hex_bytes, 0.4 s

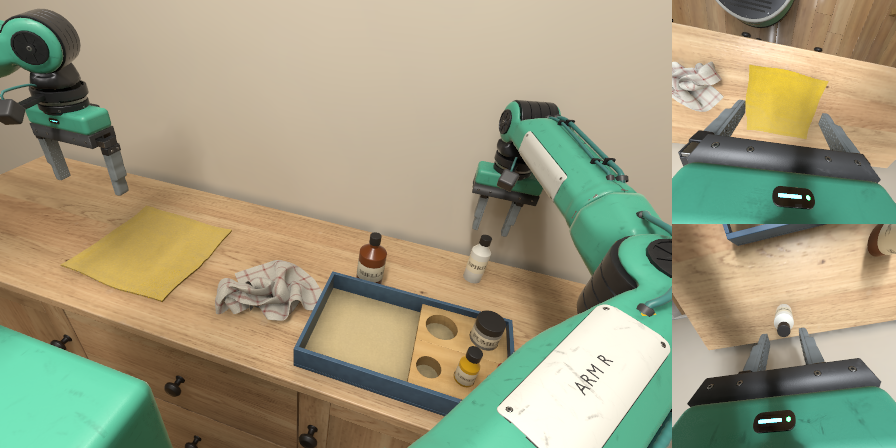R 333 421 612, 0 100 0, -95 0 32, 44. L -384 334 559, 0 100 0, -95 0 32, 110. Base. Camera 561, 4 58 81, 100 -7 0

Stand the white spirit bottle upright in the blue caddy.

7DE7F097F80080080099F800800800800800800000800800800
